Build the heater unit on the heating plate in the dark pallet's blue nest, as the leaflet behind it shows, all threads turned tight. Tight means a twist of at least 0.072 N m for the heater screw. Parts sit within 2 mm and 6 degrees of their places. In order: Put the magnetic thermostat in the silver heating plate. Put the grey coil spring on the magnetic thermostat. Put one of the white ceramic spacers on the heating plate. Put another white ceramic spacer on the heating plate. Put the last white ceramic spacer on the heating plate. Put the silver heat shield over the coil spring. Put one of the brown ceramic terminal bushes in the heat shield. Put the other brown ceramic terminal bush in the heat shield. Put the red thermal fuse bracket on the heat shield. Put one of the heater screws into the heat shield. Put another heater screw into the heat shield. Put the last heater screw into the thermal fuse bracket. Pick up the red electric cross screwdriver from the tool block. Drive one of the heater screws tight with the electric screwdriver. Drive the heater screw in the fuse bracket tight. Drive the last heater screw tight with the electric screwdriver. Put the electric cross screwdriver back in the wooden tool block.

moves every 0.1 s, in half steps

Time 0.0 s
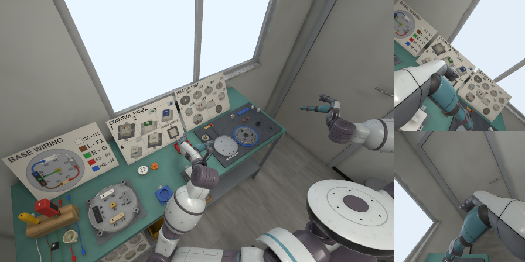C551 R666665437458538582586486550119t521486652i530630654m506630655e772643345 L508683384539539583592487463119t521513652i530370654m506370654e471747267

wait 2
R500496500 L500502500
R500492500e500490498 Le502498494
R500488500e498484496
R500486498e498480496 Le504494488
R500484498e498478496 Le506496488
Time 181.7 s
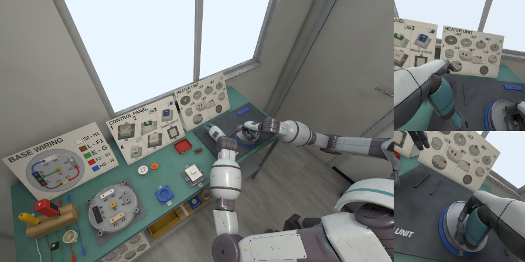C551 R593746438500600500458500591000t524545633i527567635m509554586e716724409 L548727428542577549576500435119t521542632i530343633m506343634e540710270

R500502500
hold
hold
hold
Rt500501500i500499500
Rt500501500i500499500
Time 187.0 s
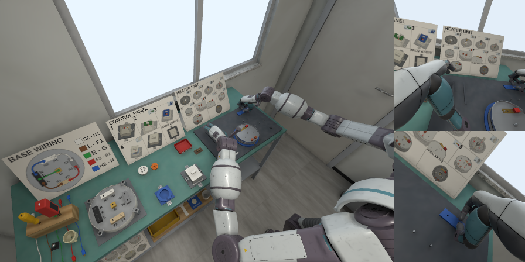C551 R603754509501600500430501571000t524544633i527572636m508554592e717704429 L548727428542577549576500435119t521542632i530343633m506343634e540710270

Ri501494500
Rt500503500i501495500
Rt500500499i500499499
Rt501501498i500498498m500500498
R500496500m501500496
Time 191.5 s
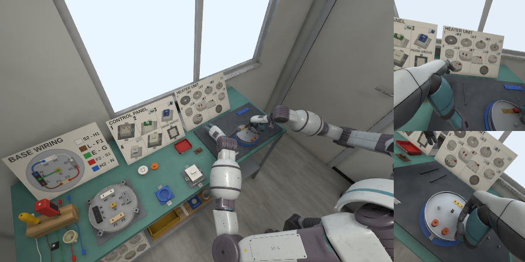C551 R608746449503600492429507570000t524544634i527568636m509555586e736715416 L548727428542577549576500435119t521542632i530343633m506343634e540710270

Rt500494500i499509500m500500505
Rm500500505
Rt501499500
Rm500500502
Rt500501500
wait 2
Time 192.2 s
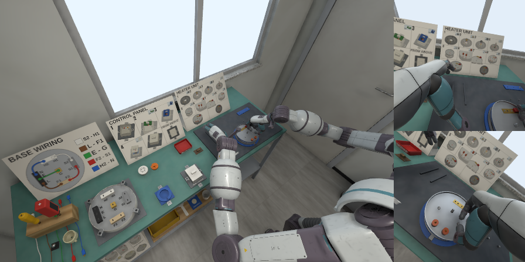C551 R608746449503600492429507570006t524540634i526577636m509555593e736715416 L548727428542577549576500435119t521542632i530343633m506343634e540710270

R500472500
R500444508
R501430538500502500500
R502444570502504498500
R504466598502506500500
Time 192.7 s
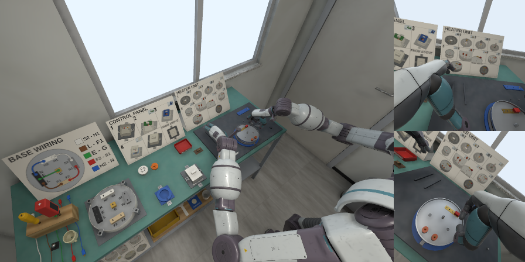C551 R608734456503600493430507571006t524540634i526577636m509555593e734711421 L548727428542577549576500435119t521542632i530343633m506343634e540710270

R505488612502508500500
R507502616504508500500
R505500616506508502500
R505500616506508502500
R505502616504508502500
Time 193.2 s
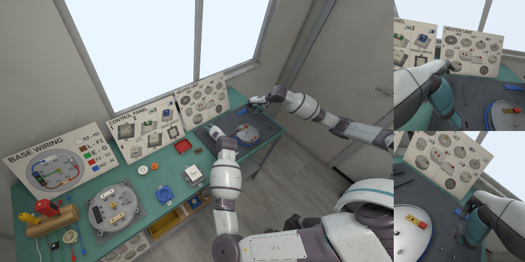C551 R609733485502600495435505576006t524540634i526577636m509555593e729705427 L548727428542577549576500435119t521542632i530343633m506343634e540710270

R505508616506508500500e475474523
R505518612506508500500
R506538596506508502500
R504556576506508502500
R505562550506506500500
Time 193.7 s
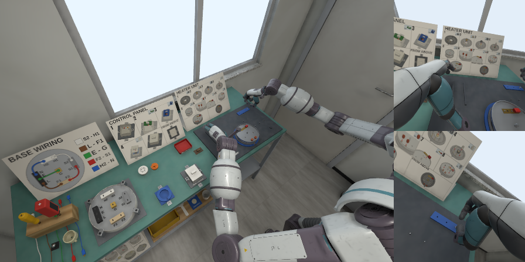C551 R610740511501600497440503580006t524540634i526577636m509555593e722701431 L548727428542577549576500435119t521542632i530343633m506343634e540710270

R501550532506504500500
R500532514
hold
hold
hold
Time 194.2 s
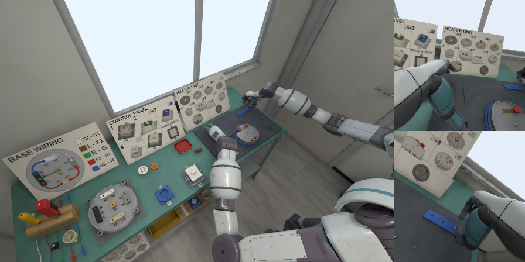C551 R611746516501600500442501581006t524540634i526577636m509555593e720702430 L548727428542577549576500435119t521542632i530343633m506343634e540710270

hold
hold
R504518498
R506532496
R506538496
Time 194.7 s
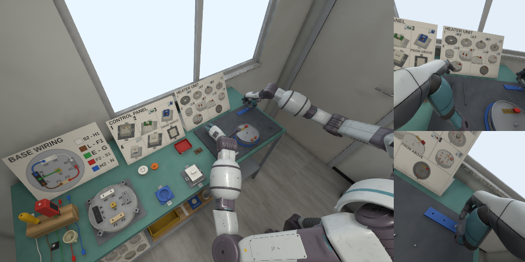C551 R611750515501600500442501581006t524540634i526577636m509555593e720704429 L548727428542577549576500435119t521542632i530343633m506343634e540710270

R502526498
R500514500
hold
hold
hold
Rt500503500i500496500
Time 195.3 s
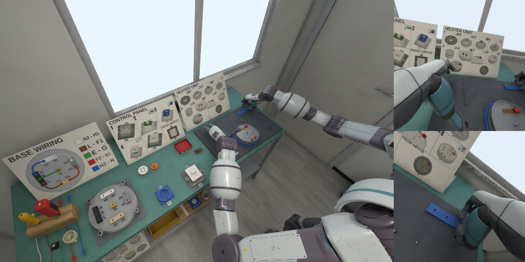C551 R612754515501600500442501581006t524540634i526577636m509555593e720705428 L548727428542577549576500435119t521542632i530343633m506343634e540710270

Rt500505500i500494500
hold
Rt500504500i501494500
Rt500503500i501494500
Rt500503500i501494500
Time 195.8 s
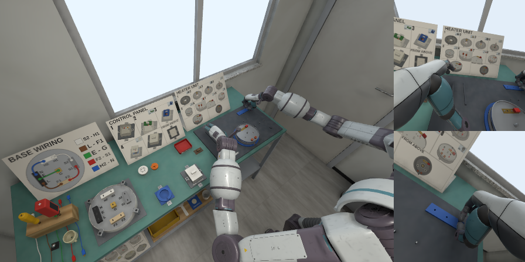C551 R612754515501600500442501581000t524546634i527569636m509555593e720705428 L548727428542577549576500435119t521542632i530343633m506343634e540710270

Rt500500499i500499499
Rt501501498i500498498m500500498
R500496500t501502498m500499496
R500484500t501503499i501497499
R500468500m500500496
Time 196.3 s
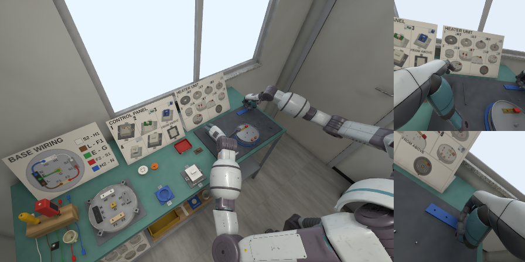C551 R612752515501600500442501581000t524545633i527567636m509554589e721705428 L548727428542577549576500435119t521542632i530343633m506343634e540710270

R500454500t500503499m500500497
R494442488
R485434466
R476448435e508498502
R468474411
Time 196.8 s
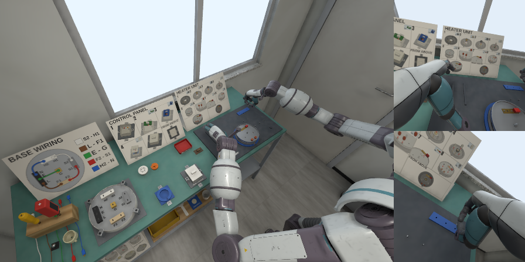C551 R609738508501600500442500581000t524545634i528567636m509554586e722702430 L548727428542577549576500435119t521542632i530343633m506343634e540710270

R465496397
R461500395
R461500395
R461502395
R463502395
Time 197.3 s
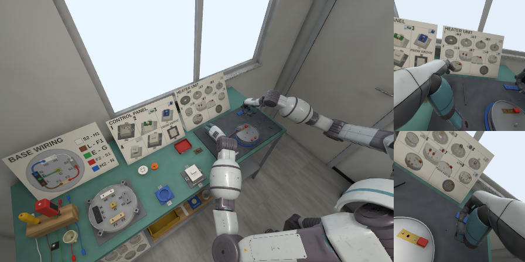C551 R600738482501600500442500582000t524545634i528567636m509554586e721710424 L548727428542577549576500435119t521542632i530343633m506343634e540710270

R463500395e481522479
R465502401e480520481
R468508411
R476520433
R487530464
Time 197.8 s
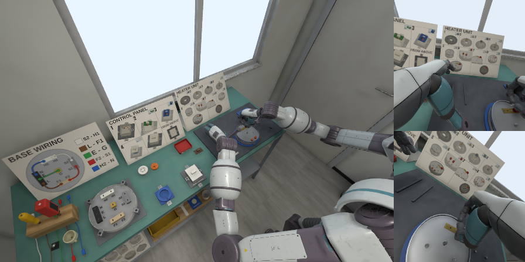C551 R592740458501600501442500581000t524545634i528567636m509554586e717716418 L548727428542577549576500435119t521542632i530343633m506343634e540710270

R496530486
R500516496498500500500
R500502500
hold
hold
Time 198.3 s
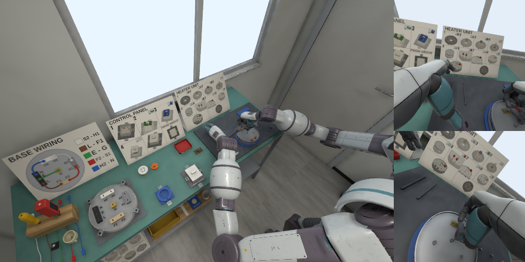C551 R591743456501600500442501581000t524545634i528567636m509554586e717717416 L548727428542577549576500435119t521542632i530343633m506343634e540710270

R500502500
R502504502
R502506500
R502504500
R500504500
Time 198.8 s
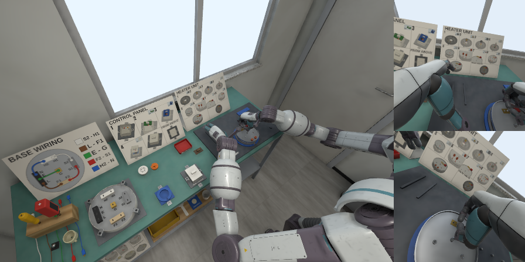C551 R592744457501600500442501581000t524545634i528567636m509554586e717718416 L548727428542577549576500435119t521542632i530343633m506343634e540710270

R500504500
R500506500
R500506500
hold
hold
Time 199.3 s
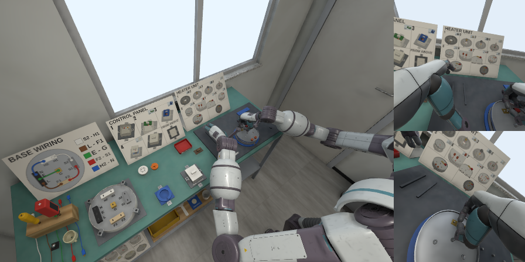C551 R592745457501600500442501581000t524545634i528567636m509554586e717718416 L548727428542577549576500435119t521542632i530343633m506343634e540710270

Rt502503499i500498499m500501499
hold
hold
Rt500502499i500499499
Rt499500500i501500500m500499501
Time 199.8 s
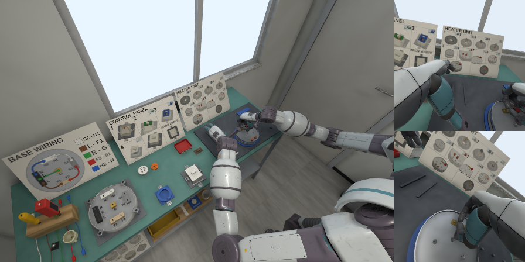C551 R592745457501600500442501581000t525546634i528568636m509555585e717718416 L548727428542577549576500435119t521542632i530343633m506343634e540710270

Rt499499500i500501500
hold
Rt500498500i500501500
Rt500495500i499506500m500500503
Rt500493499i499509499m500500504
Rt500495499i499507499m500500505
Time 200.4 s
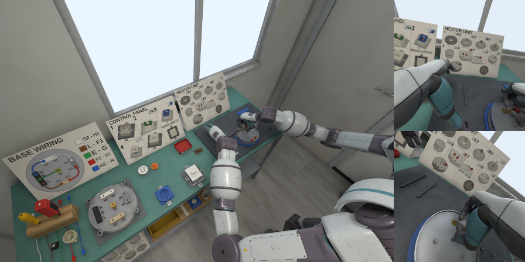C551 R592745457501600500442501581004t524540633i527575635m509554590e717718416 L548727428542577549576500435119t521542632i530343633m506343634e540710270

Rt500497500
hold
Rt500500501m500501501
hold
Rt500501500
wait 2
R500474500 L510480486500498500500
R504444502 L521458471500496500500
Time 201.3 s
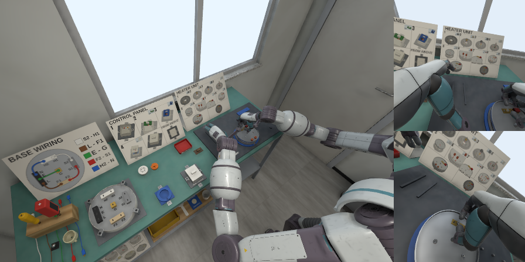C551 R592744456502600499442501581007t524539633i527577635m509555593e717718416 L549726427542577549576500435119t521542632i530343633m506343634e540710270

R518416504498504506500 L531434453500494500500
R536414507494508510500t500501500e526480519 L539424443498492498500e487480470
R560426512488514518500 L544420439498492500500
R578438520483518524500 L541420443498494500500
R590452520481520528500 L535438455498496500500
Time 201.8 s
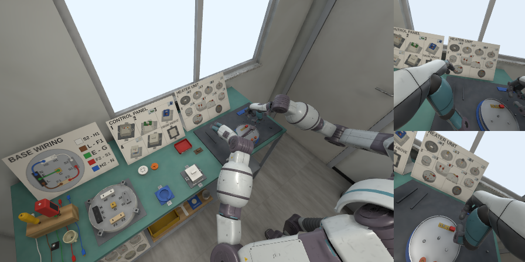C551 R602725459489599493449501586006t524540633i527577635m509555593e726715418 L558707414538576552581500441119t521542632i530343633m506343634e537706262

R592450520483520530500 L525452469500496498500
R592452518485522530500 L512474482
R592452518487522530500
R592454518487522530500 L500500500498502500500
R592454518489520532500
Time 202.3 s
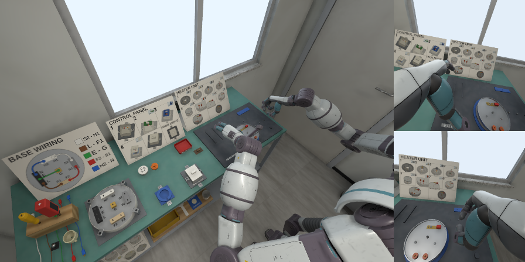C551 R624711463461591486467501594006t524540633i527577635m509555593e750716410 L561701409538576552582499442119t521542632i530343633m506343634e536705261

R590454518491520532500
R588456516491520530500
R572464512493518524500
R552476509496512518500e543502463
R524490507498506510500e525500481
